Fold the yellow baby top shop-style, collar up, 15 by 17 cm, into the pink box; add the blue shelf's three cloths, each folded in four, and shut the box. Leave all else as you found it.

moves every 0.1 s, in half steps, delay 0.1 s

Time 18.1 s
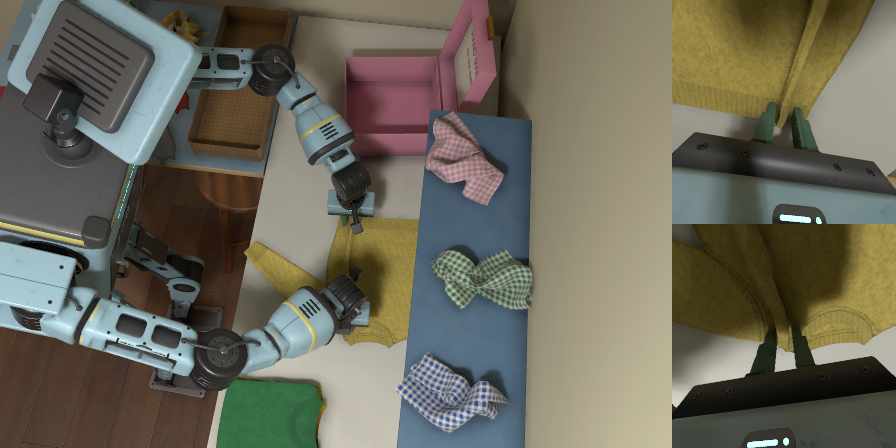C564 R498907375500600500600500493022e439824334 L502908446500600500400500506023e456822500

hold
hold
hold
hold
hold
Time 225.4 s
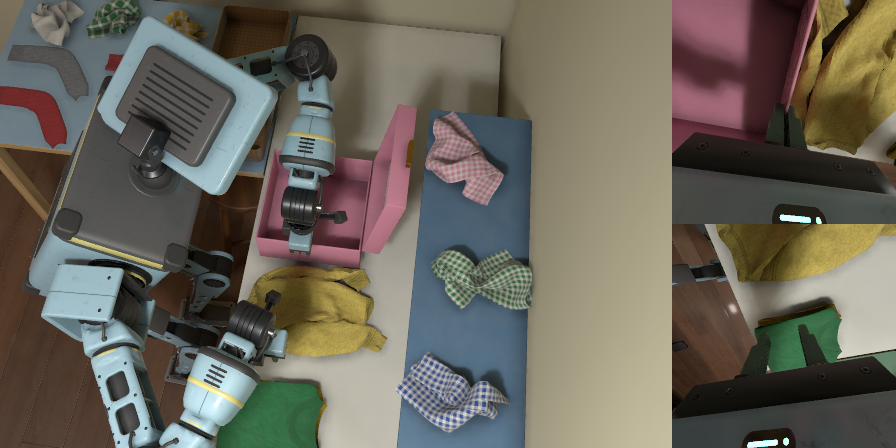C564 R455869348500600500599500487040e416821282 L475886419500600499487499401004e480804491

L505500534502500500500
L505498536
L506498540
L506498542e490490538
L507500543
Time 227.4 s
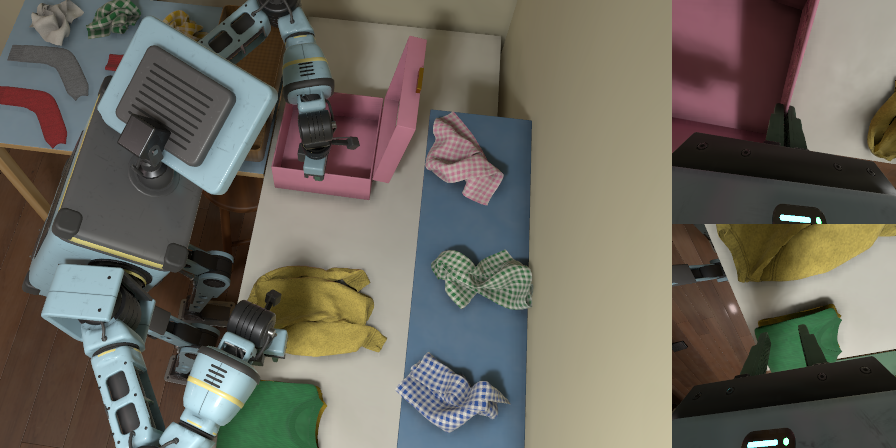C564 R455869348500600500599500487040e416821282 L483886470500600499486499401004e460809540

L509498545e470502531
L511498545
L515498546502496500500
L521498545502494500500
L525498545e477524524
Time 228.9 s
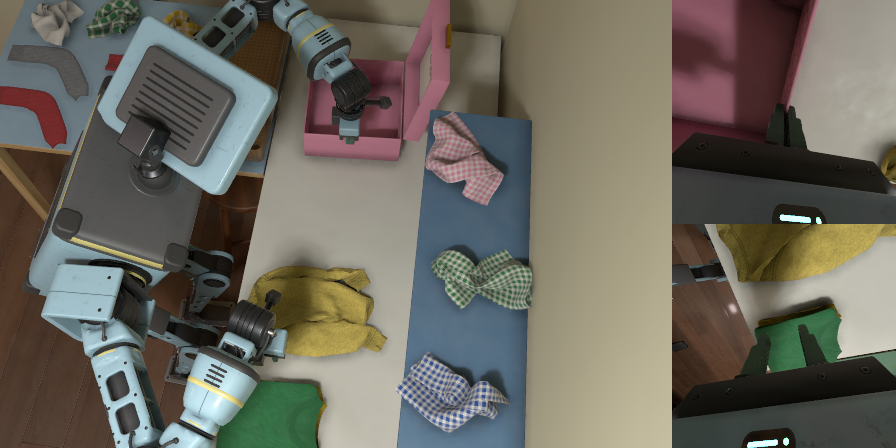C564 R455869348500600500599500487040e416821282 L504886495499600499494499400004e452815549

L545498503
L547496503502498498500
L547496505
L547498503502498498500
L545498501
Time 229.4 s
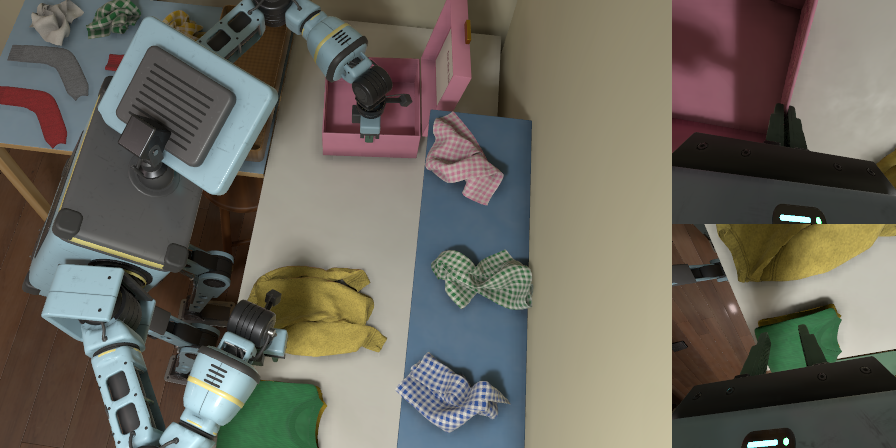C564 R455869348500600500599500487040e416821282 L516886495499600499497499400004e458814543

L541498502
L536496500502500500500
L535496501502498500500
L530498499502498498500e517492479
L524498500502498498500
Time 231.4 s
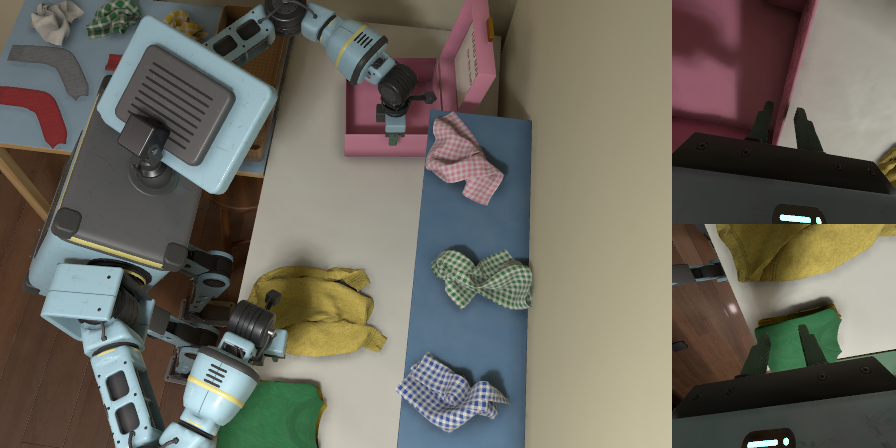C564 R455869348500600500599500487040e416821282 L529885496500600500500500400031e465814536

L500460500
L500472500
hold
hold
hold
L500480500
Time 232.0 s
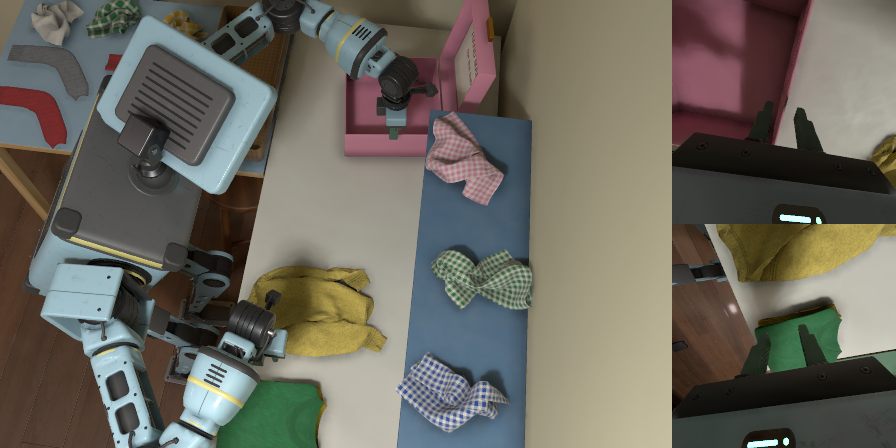C564 R455869348500600500599500487040e416821282 L529879496500600500500500400031e464812536

L498460500
L500458500
L498470500
L500484500
hold
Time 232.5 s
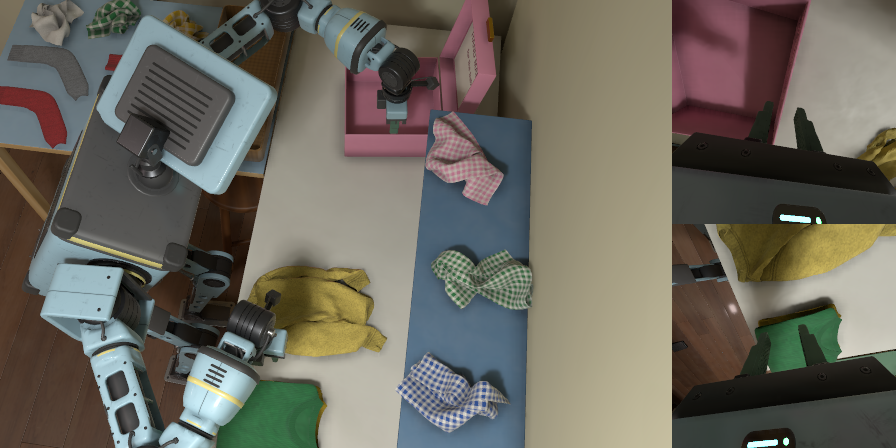C564 R455869348500600500599500487040e416821282 L528870496500600499500499400031e463809536

hold
hold
R500500502500492500500 L490500489502514500500e498490498
R500500502500486500500 L481500479502528500500
R500500502500482500500 L473498472500536500500
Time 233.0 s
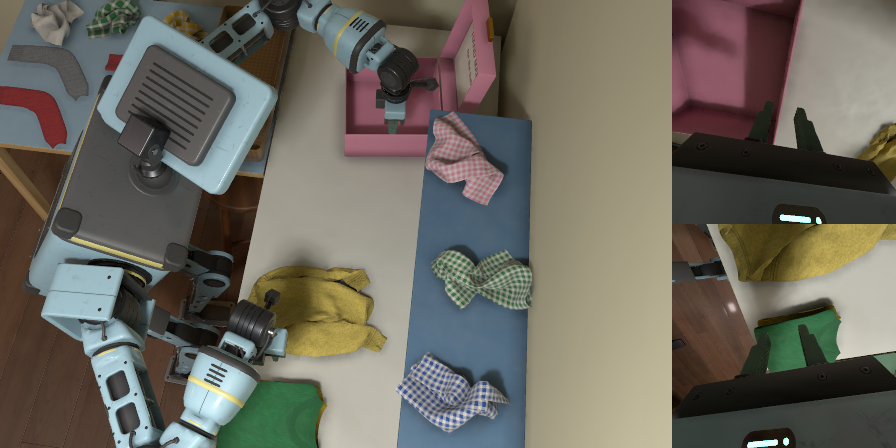C564 R455869348500600500600500492040e416821282 L527870493500600500490500401031e463808536

R502500502500482500500 L469498470500536500500
R503502504500482500500 L465500467500534500500
R503502504500482500500 L464500463500534502500
R503500504500482500500e504496501 L461498459500536502500
R502500502500482500500 L459498456500536500500
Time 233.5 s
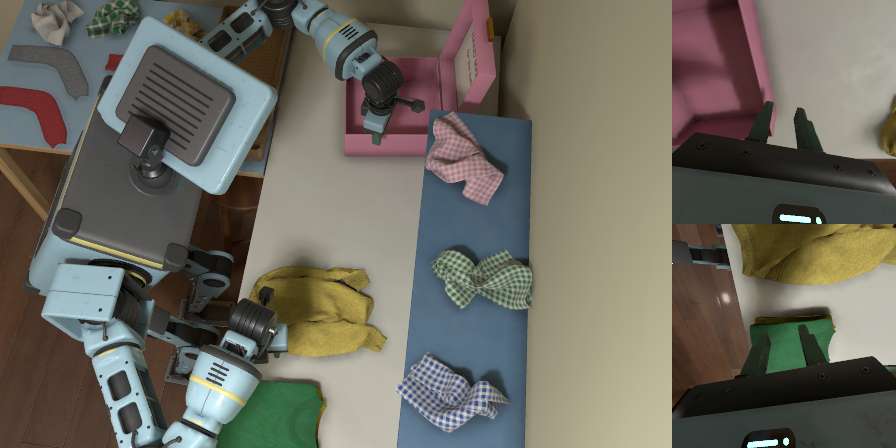C564 R456869349500600500600500509040e417821283 L517870484500600500458500409031e462808537

R501500504500482500500 L457498456500534500500e499488496
R501502504500482500500 L457500456500534500500
R503502504500482500500 L457500454500534500500
R503502504500482500500 L456500452500534502500
R503502504500482500500 L457498454500534502500
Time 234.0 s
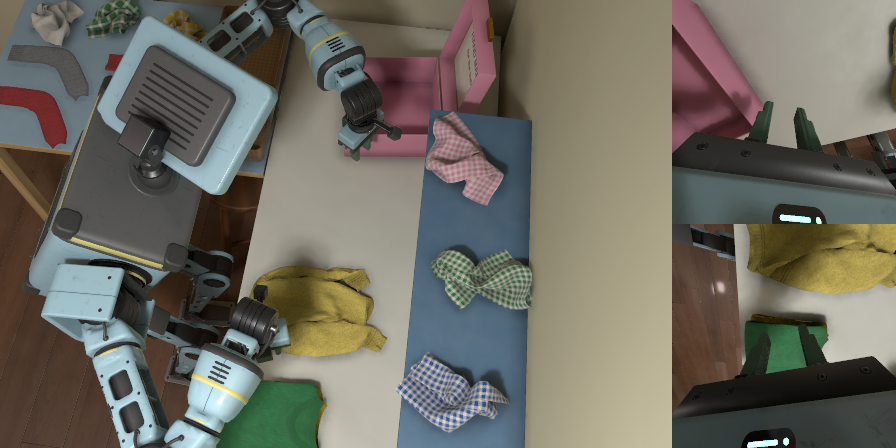C564 R456870350500600500597500524040e418821283 L507870473501600500433500425031e462806536

R503502504500482500500 L459498456500536500500
R501502506500482500500 L459500456500536500500
R501502506500482500500 L461500455500534502500e513490478
R503502504500484500500 L463500459500534502500e511488480
R503502504500484500500 L466500461500534500500
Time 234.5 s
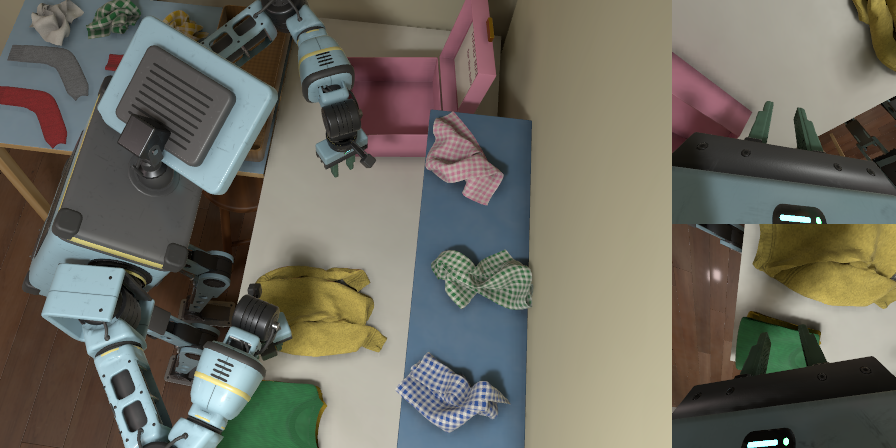C564 R457870351500600500591500542040e420822284 L495869460500600500411500454031e466804530

R503504506500482500500 L468502462500534500500
R503504506500482500500 L470504464500534500500
R503506508500482500500 L470506464500534500500
R503510508500484500500 L470510462500534500500
R503512508500484500500e507496503 L470512462500534502500
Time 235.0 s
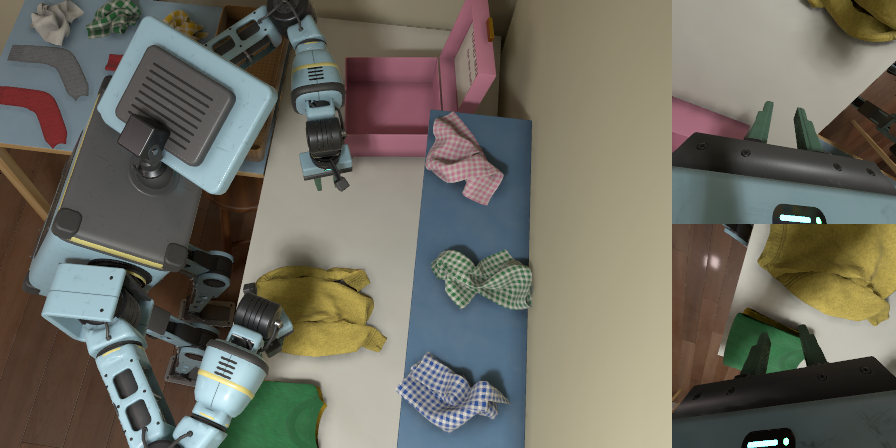C564 R457872353500600500583500556040e422823285 L486870449500600500401500484031e470804524

R503514508500484500500e507496503 L470514462500534502500
R503516508500482500500e509504505 L468516460500534500500
R503518510500482500500 L468520462500534500500e516500461
R503518510500484498500 L470520462500534500500
R503520510500484500497 L472520462500534500500
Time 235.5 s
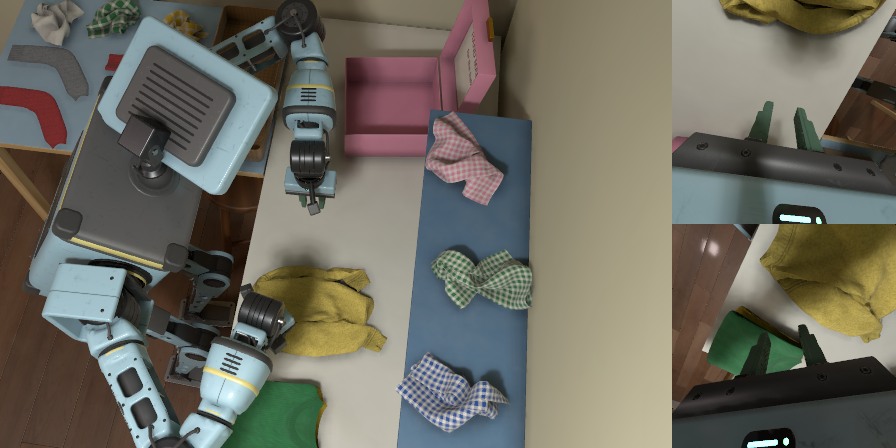C564 R458876355500600500574500567040e424823286 L479874440500600500401500513031e474804516

R503522510500482500497 L470524462500532500500
R503522510500482500500 L472524462500532500500
R503522510500484500500 L472524464500534500500
R503524510500484500500 L472524464500534500500
R504524512500482500500 L474526465500534502500e512508460
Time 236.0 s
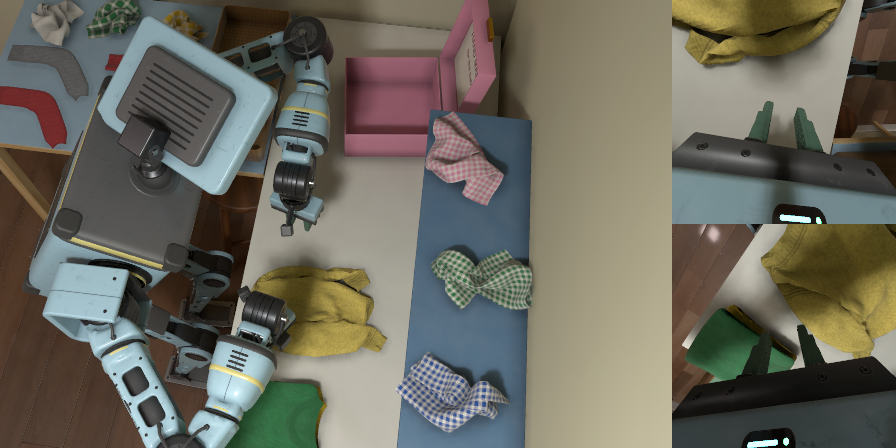C564 R459882358500600500561500579037e428827288 L470881429500600500411500546031e479808503

R504522512500482500500 L475524467500534502500
R503522510500484500500 L477524467500534500500
R505520507500484498500 L477522469500534500500
R503520508500482500500 L477524471500534500500
R503520508500482500500 L480522473500534500500
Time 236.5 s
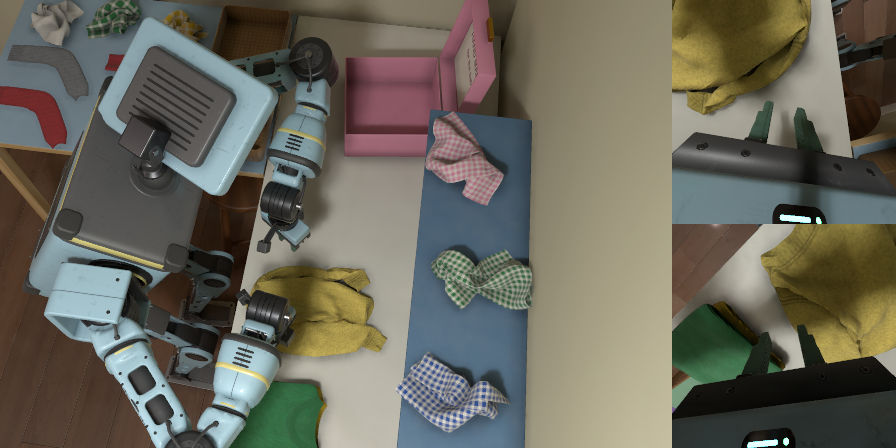C564 R460888360500600499547500588037e431830290 L464888420500600500430500572031e482811492

R503518508502484500500 L482520474500534500500
R503516508502484500500 L482518476500532500500
R501516506500482500500 L485516480500532500500
R501514506500482500500e507498507 L487514482500534500500e500504476
R503510506500484500500 L490512485500534500500
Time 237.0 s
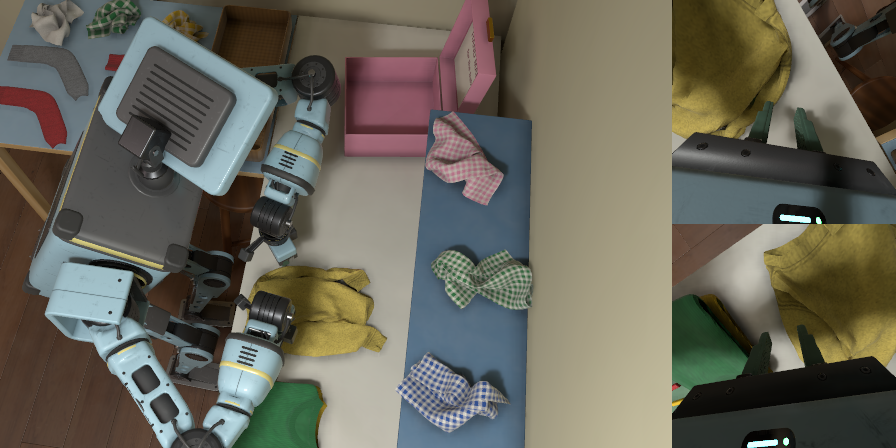C564 R461893362500600500532500595037e432832291 L459892414500600500456500590031e483814484

R503506504500486500500 L490508487500532500500
R500506502500490500500 L493506493500520500500
hold
hold
hold
R500506500 L500508500
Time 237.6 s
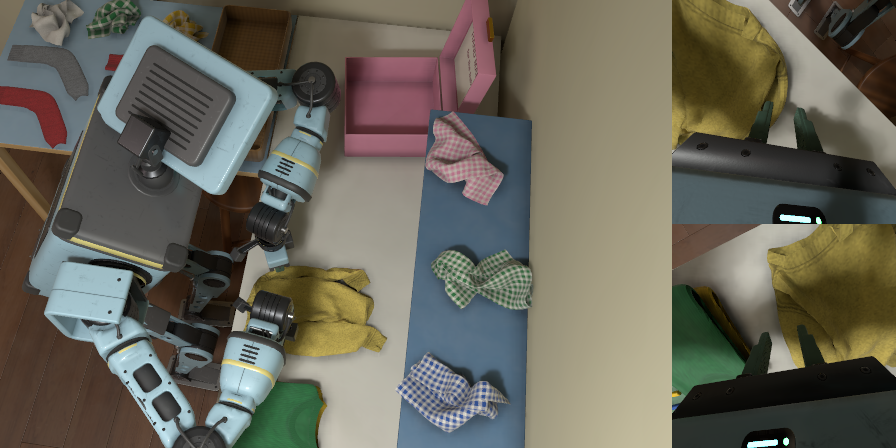C564 R461894363500600500525500597037e433832292 L458894412500600500470500596031e483815481

R500516500 L500518500
R500524500 L500526500
R500528500 L502528500
R500530500 L502532500
R500530500 L502532500
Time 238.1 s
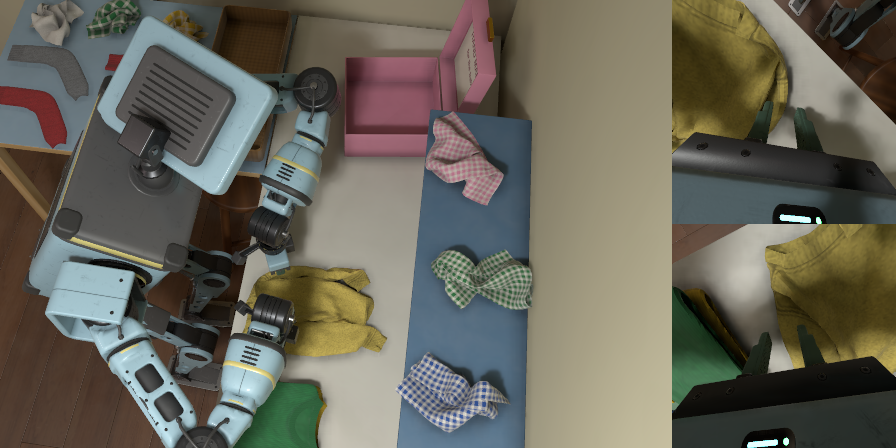C564 R461900363500600500525500597037e433835292 L458900412500600500470500595031e484819480

R500530500 L500530500
R500528500 L500528500
R500522500 L500524500e501506496
R500516500 L500518500
R500510500 L500510500
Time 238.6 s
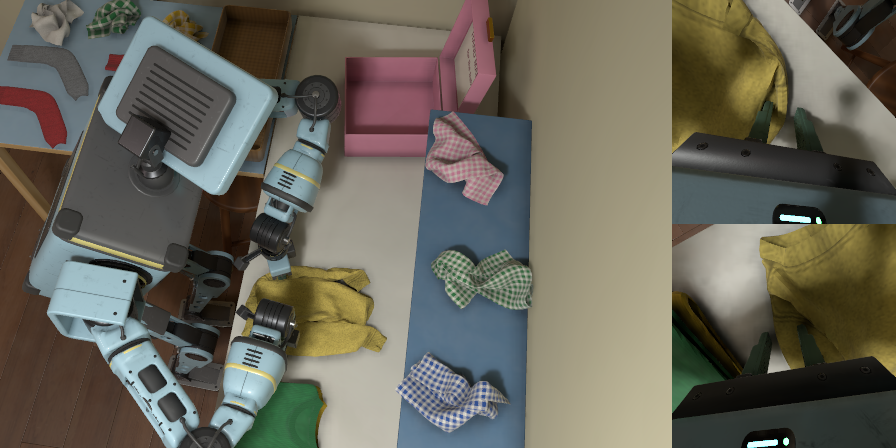C564 R461906363500600500525500597037e433838292 L458907412500600500470500595031e484823479

hold
hold
R500506498498500500497
hold
R500506498498500500495 L500508500502500502495
R500506498
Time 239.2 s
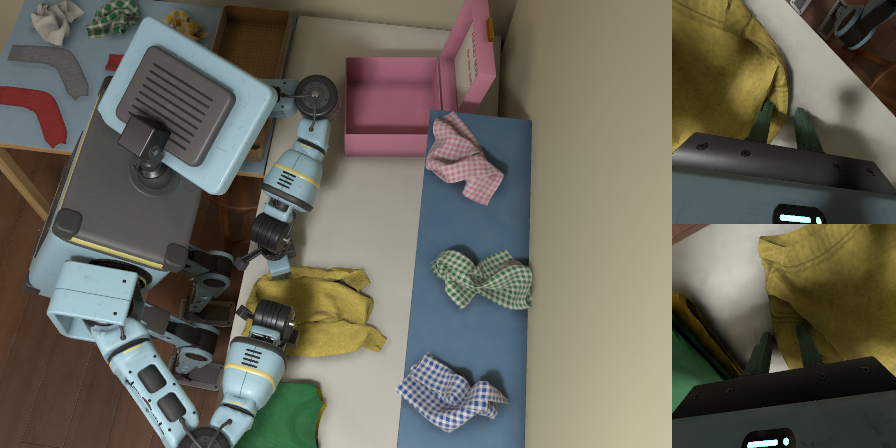C564 R461906363501600500525500597029e433838292 L458907412501600499470501595031e484823479

L498508502
hold
R500506498498500502495 L498508502502500502496
hold
hold
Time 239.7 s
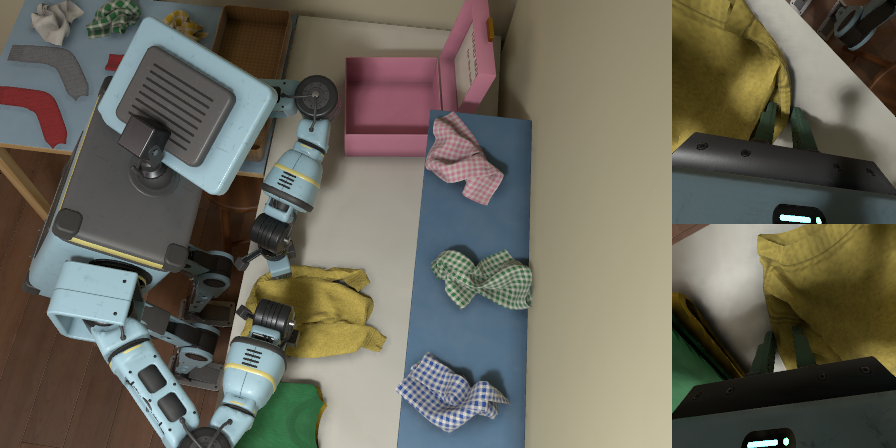C564 R461906363500600500525500597024e433839292 L458907412500600499470501595022e484823479

hold
R500506498500500500495 L499508504502500500496
hold
hold
hold
R499506496498502502495 L500508502502500502495
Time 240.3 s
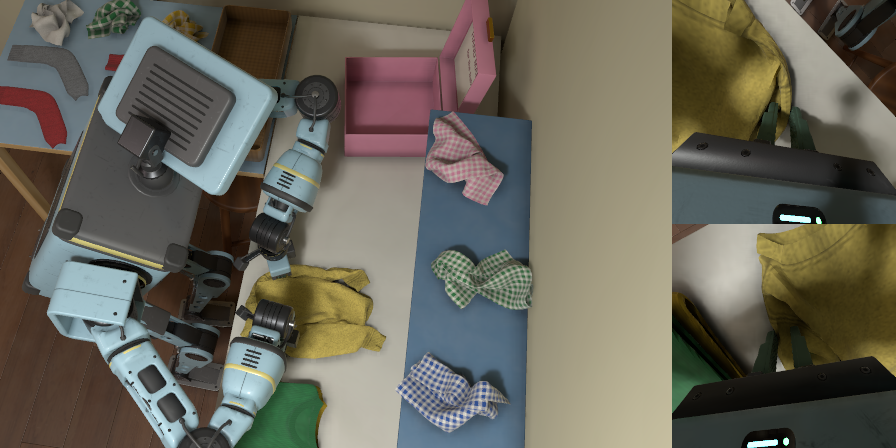C564 R461906363501600501525499597019e433839292 L458907412501600499470501595018e484823479

hold
R500506498498500500500
hold
R500506498498500500496 L501508504502500502497
L501508504502500500497
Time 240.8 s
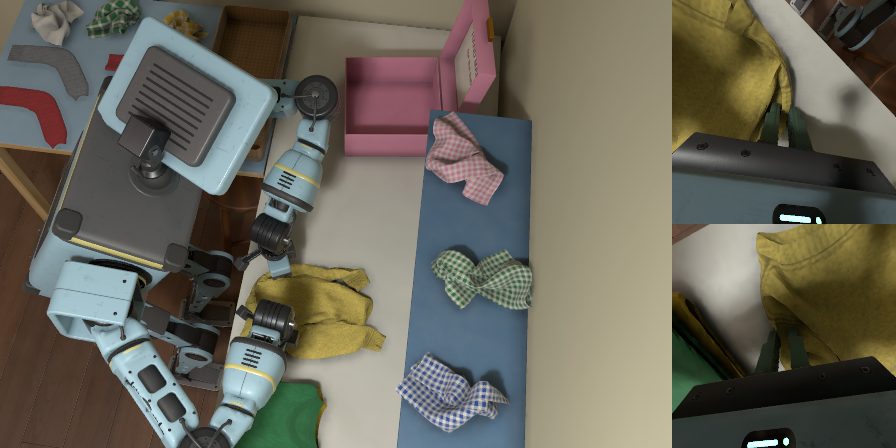C564 R461906363501600501525499597011e433839292 L458907412500600499470501596010e484823479

R500506498498500502497 L499508504502500500497
hold
R500506498498500500497
hold
L500508502502500502495
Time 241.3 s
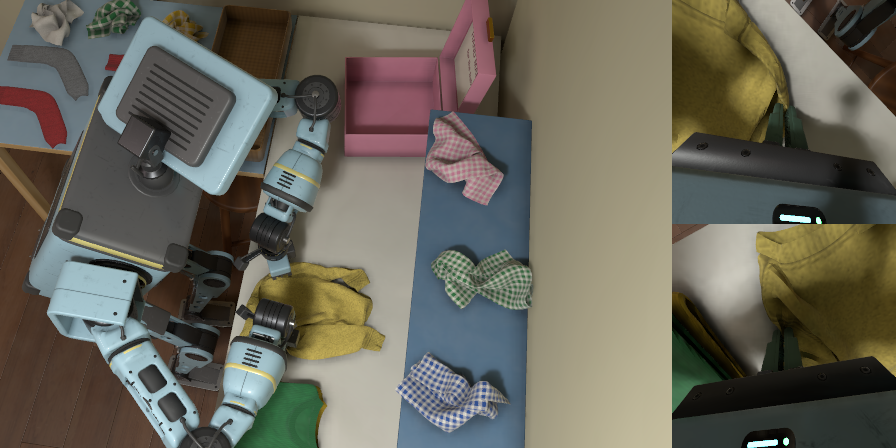C564 R461906363501600500525500597003e433839293 L458907412501600499470501596005e484823479

hold
hold
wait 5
R499500496500502502500 L501502504502498500500
R499494496500504502500 L501496506502496500500
R499488496500506500500 L503488506502494500500
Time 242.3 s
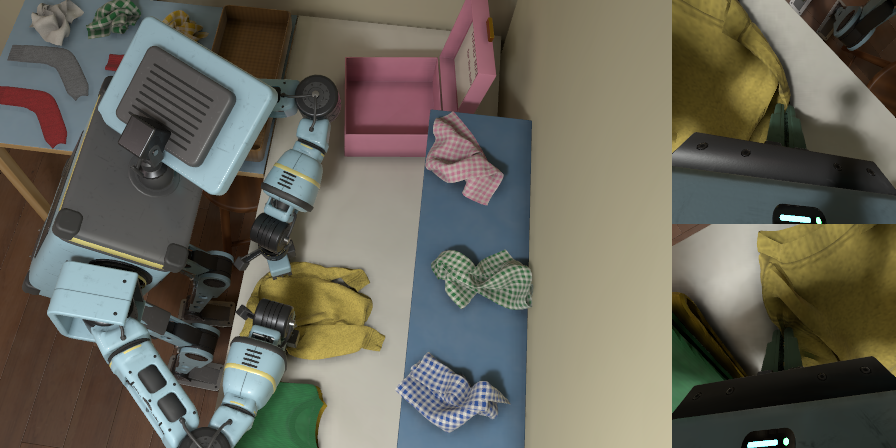C564 R461906363500600500526500596003e433838292 L458906413500600500469500595002e484823479

R498482498500506500500 L503482504
R498478498 L503478506500496500500
R500478498500506500500e500482500 L503478506500494500500
R502476500500510500500 L505476507500492500500
R502474502500514500500 L507474509500490500500
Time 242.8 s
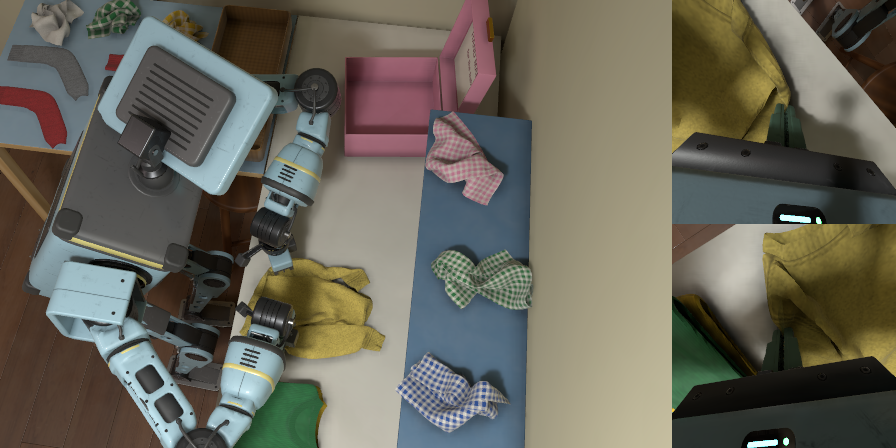C564 R461900362500600500532500595003e432835292 L459901414500600500464500593002e484819482

R502472502500516500500 L510472511500490500500
R504468501500516500500 L512468512500488500500
R506466501500516500500 L514466512500488502500
R509464503500518502500 L514464514500488502500
R509462503498518502500 L519462517500488500500
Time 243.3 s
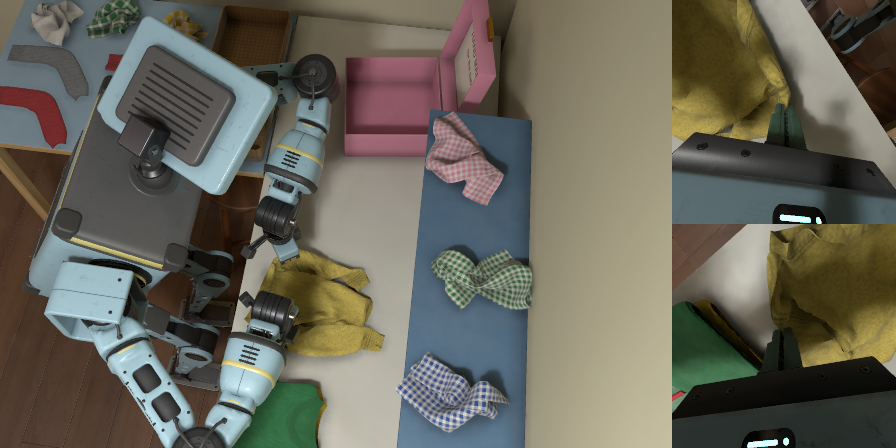C564 R462891363500600500546500589003e433831292 L463892417500600500454500589002e483814488

R511460504500516500500 L521462517500490500500
R511460504500516500500 L521460517500490500500
R513460504500516500500 L521460519500488500500e490470528
R513458504500516500500 L523458519500488500500e490472526
R513458504500516500500 L525458518500488500500e490478528
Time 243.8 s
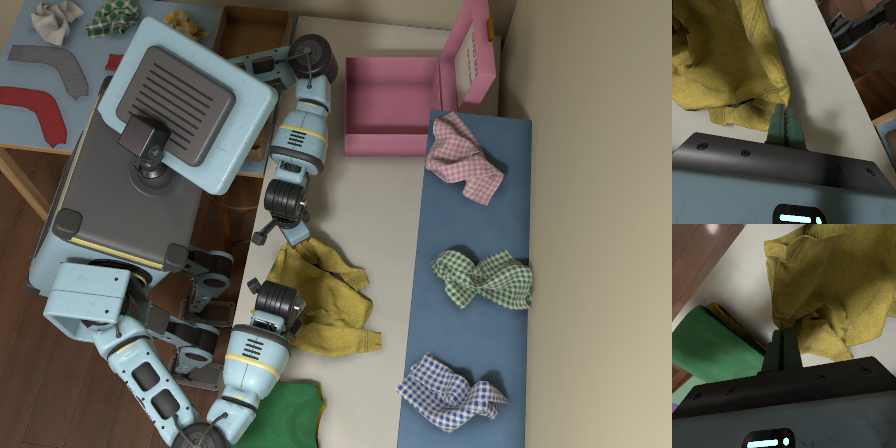C564 R466880364500600500559500581003e435826293 L468881422500600500446500584002e481808496

R515458504500516500500 L525458518500488500500
R515460504500516500500 L525460518502490500500
R515458506500516500500e510472511 L525460516500490500500
R515460504500516500500 L525460516500488500500
R517458505500516498500 L527458516499490496500
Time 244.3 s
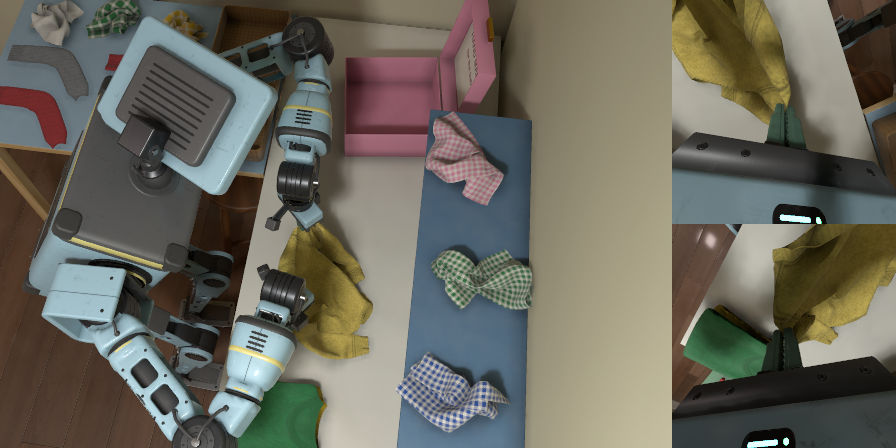C564 R469870365500600500569500572003e437822295 L475871427500600500438500579002e479804502

R521458507501514494500 L529458516499492494500
R525456506501512492500 L533456515499492492500
R529454508501512492500 L537454517499492492500
R534452509501512492500 L539452516497492492500e483474521
R538450508501514492500 L541450518497492492500
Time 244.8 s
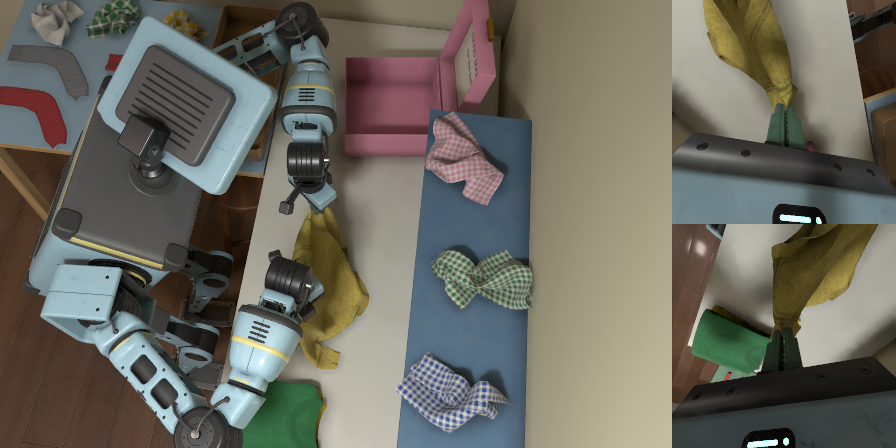C564 R476858367506600501578495563003e439816298 L484859431506600499432505574002e475799508

R538450510501514492500 L543450518499492492500
R540450510501512492500e514466524 L543450516499492492500
R540452510499512492500 L543450516499492492500
R540452510501512492500 L543452516499492492500
R540454510501512492500 L543452516497492490500
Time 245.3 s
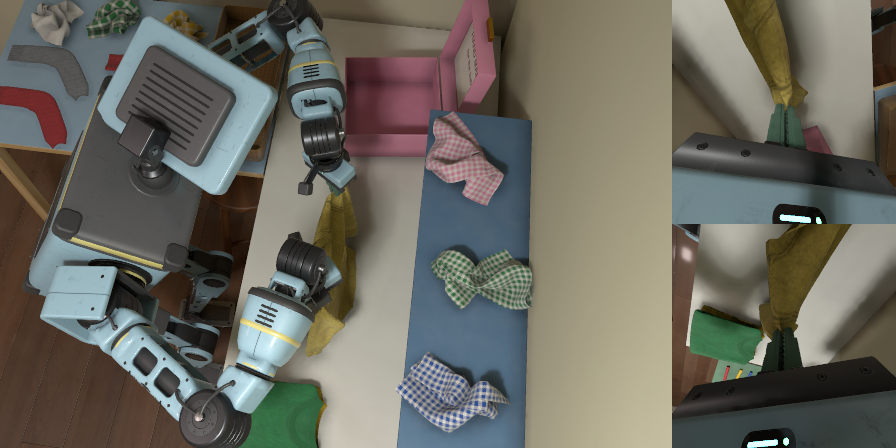C564 R488843370514599499584488552003e444807305 L496844436513599498427511568002e471793512

R540456510501512492500 L541454514497492490500
R536458511501514492500 L539458514499492492500
R533462507501514492500 L536462513499492492500e490482502
R531464505501512492500 L532466511499492492500
R527470506501512492500 L528468510497492492500
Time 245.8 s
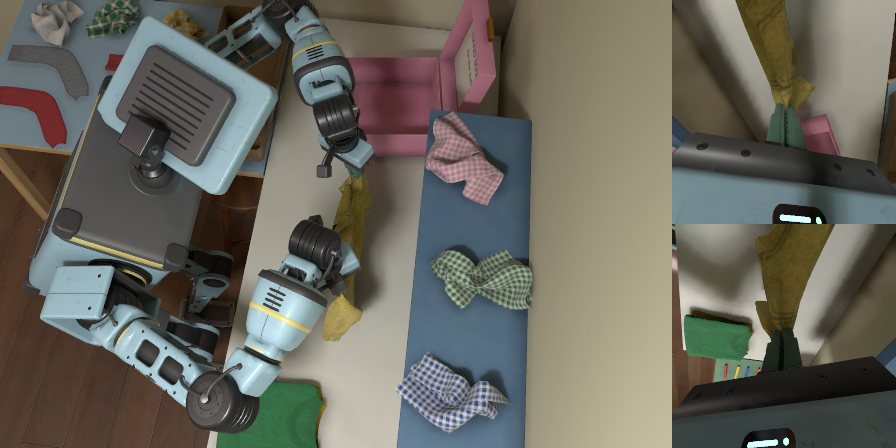C564 R497832372521598498589482542003e447802311 L506833440521598497424518562002e469789513

R523476507501512492500 L523474507497492492500
R517480504501512492500 L519480505499492492500
R510488500 L510488502499496494500
R502496500500502498500
hold
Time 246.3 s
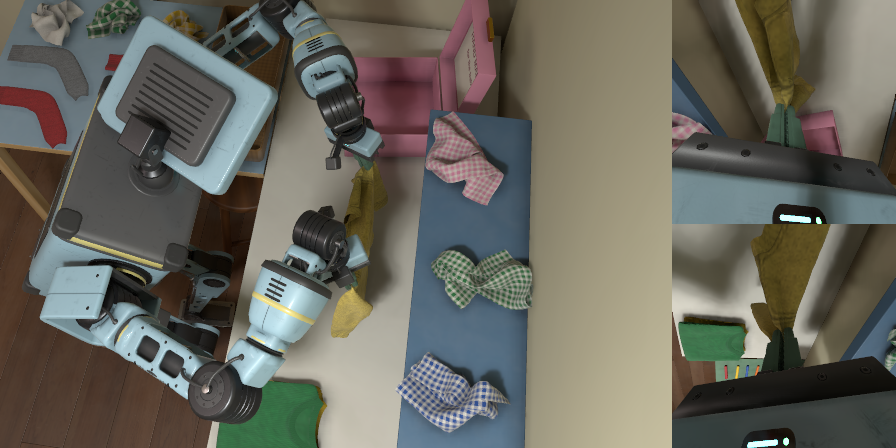C564 R501828373526597497591477535003e448799313 L511829441526597497422523558002e468788513

hold
hold
R500500500
hold
hold
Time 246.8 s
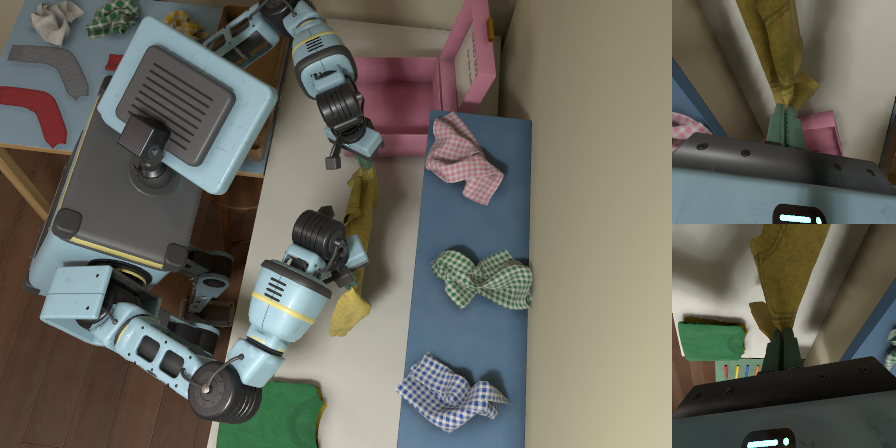C564 R501828373526597497591477535003e448799313 L511829441526597497422523558002e468788513

hold
hold
hold
hold
hold
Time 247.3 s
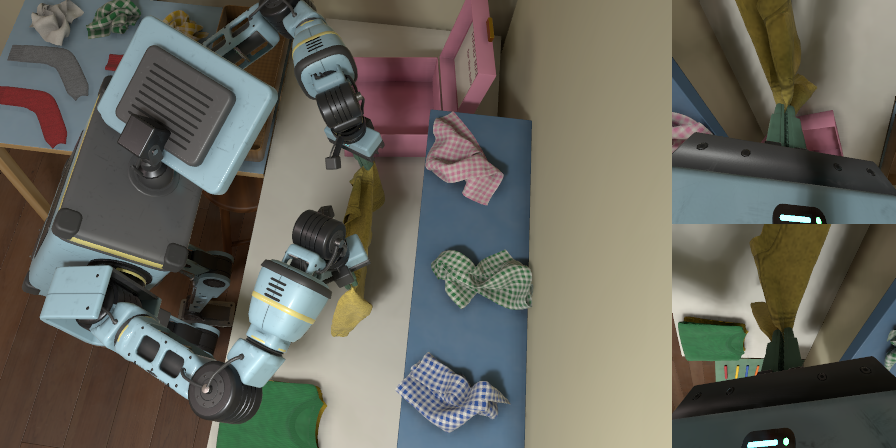C564 R501828373526597497591477535003e448799313 L511829441526597497422523558002e468788513

hold
hold
hold
hold
hold
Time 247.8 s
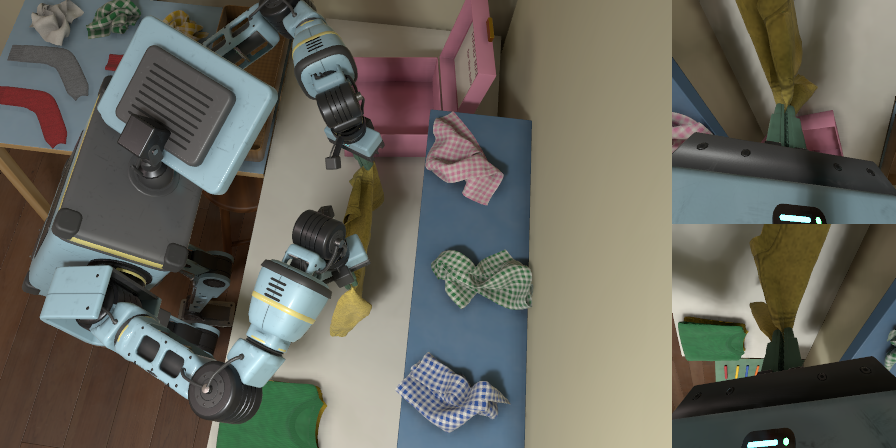C564 R501828373526597497591477535003e448799313 L511829441526597497422523558002e468788513

hold
hold
hold
hold
hold
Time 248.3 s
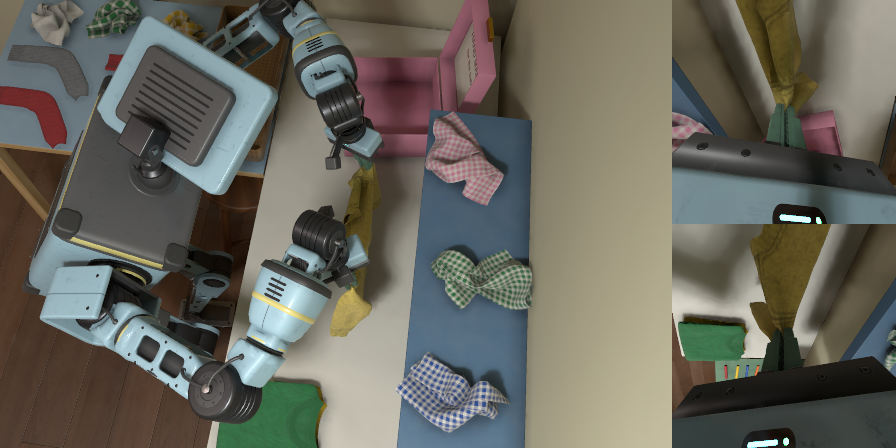C564 R501828373526597497591477535003e448799313 L511829441526597497422523558002e468788513

hold
hold
hold
hold
hold
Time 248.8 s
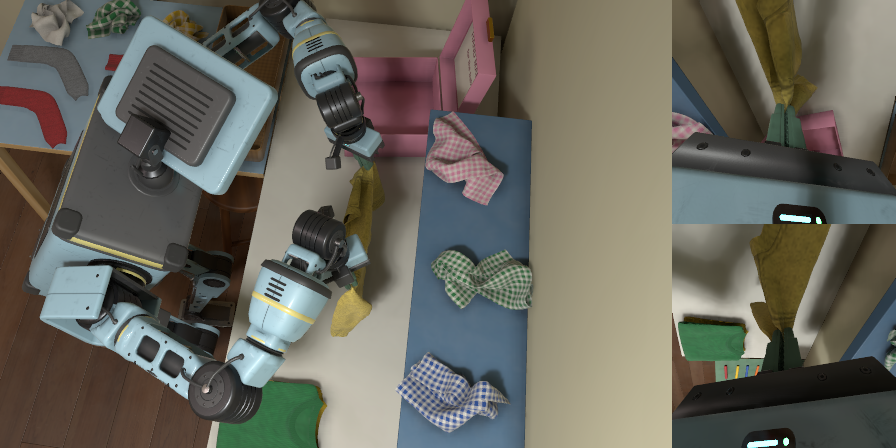C564 R501828373526597497591477535003e448799313 L511829441526597497422523558002e468788513

hold
hold
hold
R517502495499502494500 L518502499499498494500
R537502492498502488500 L536502498498498488500
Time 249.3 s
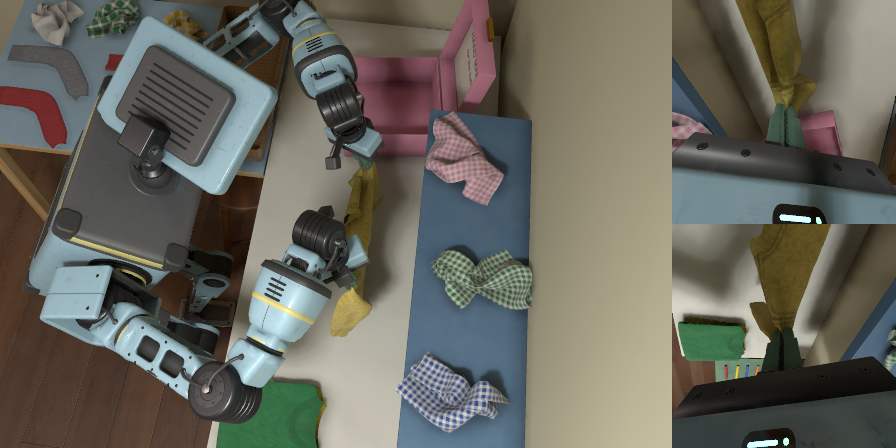C564 R502828372527596496590476535003e448799313 L512829441528596496422524558002e468788513

R551504488500502484500e502502502 L550504498496498486500
R557504487500504484500e502502502 L558504497496498484500
R557504487500504484500e505506503 L560504497498498484500
R555506488498502484500e507508505 L556502495498498484500
R543508489498502484500e502506500 L544504497496498484500
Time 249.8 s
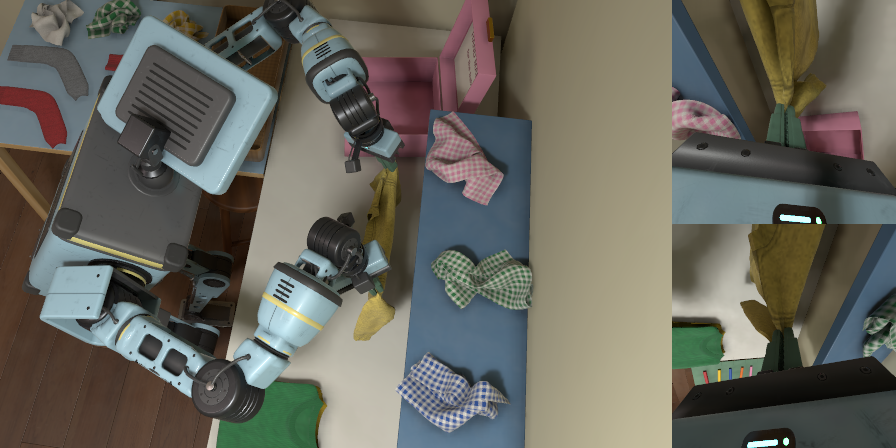C564 R517830369540591494587464533003e449801314 L527830440540592495425536556002e470791511

R527506494500502486500e499508494 L528506498496498484500
R508508499e499508494 L508510501
R494512501 L494512501500498500500
R482516501501500504500 L481516505501498504500
R474520502501500506500 L472520504501500504500
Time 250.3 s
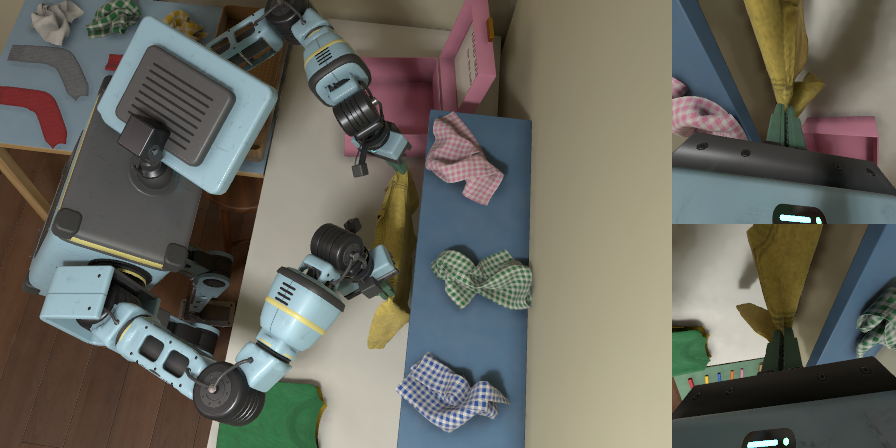C564 R519833369545589494585459533003e449803313 L528833440545589494426540554002e471792513

R466522503 L468522505501500504500e494500513
R462524506501502504500 L464524505501500506500e494500513
R462524506501500506500 L462524506501500506500e494502515
R464526505501500506500 L464526505501500506500
R466530503501500506500 L466530505501500506500
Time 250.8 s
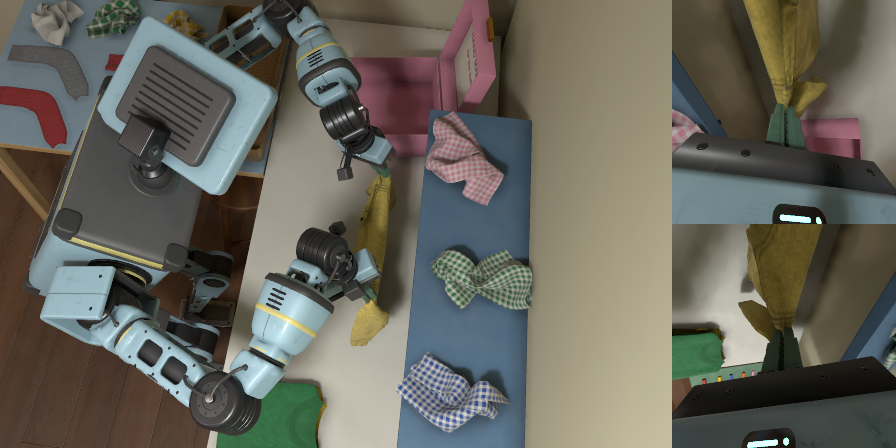C564 R509839370541591495587463532003e447805309 L519840442541591495425537554002e469793516

R466532503501500508500 L466534505501500506500
R464536503501500508500 L464536505501500506500
R462538506501500506500 L462540506501500508500
R460544506499500506500e495508491 L460544506501500508500
R458546504499500508500 L458548506501500508500
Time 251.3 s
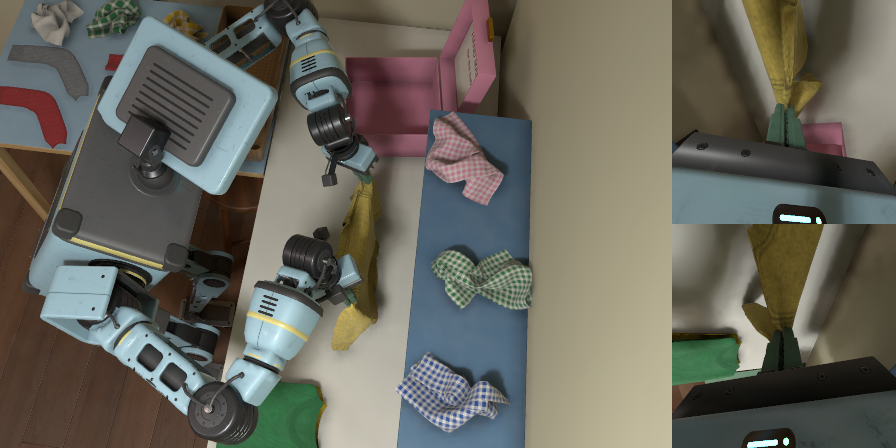C564 R499849371535593495589468532003e446809306 L509850443535594495423532555002e469797520

R458548506501500508500 L458548506501500508500
R458552506501500508500 L458552506501500508500e500512512
R456554505501502508500 L457554507501500506500
R456554505501502508500 L457554507501500506500
R457556507501500508500 L457554507501500508500
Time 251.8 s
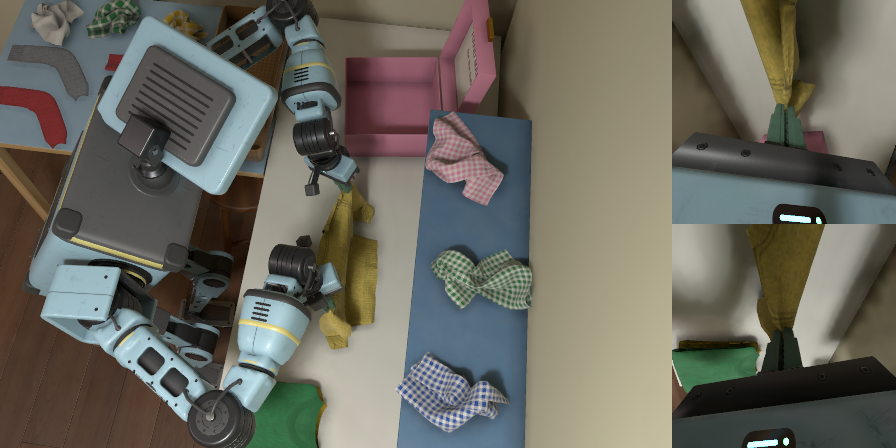C564 R487863373529596496591474531003e445815303 L497864445529596496421526555002e470801522

R457556507501500506500 L457556507501500508500
R456556505501500506500 L457558507501500508500
R456554505501500508500 L457556507501500508500e506520501
R456554505501500508500 L458554506501500508500e506518499
R457554507501500508500 L458554506501500506500
